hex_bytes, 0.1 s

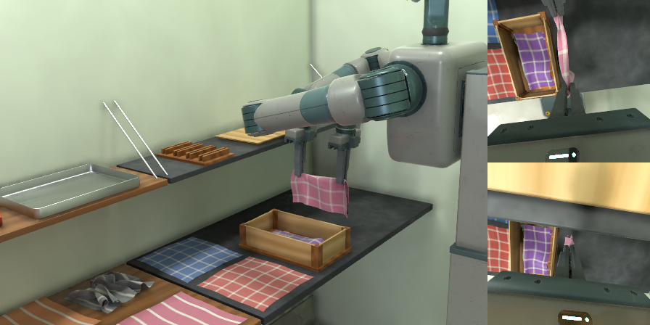R 173 594 1970, -6 100 5, 65 0 76, 3. L 304 593 1858, -7 100 6, 64 0 76, 9. Base. Camera 816, -1 27 96, 100 4 0

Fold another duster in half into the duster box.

8047597FB800800800FC580875E7FA800800800F74800800800
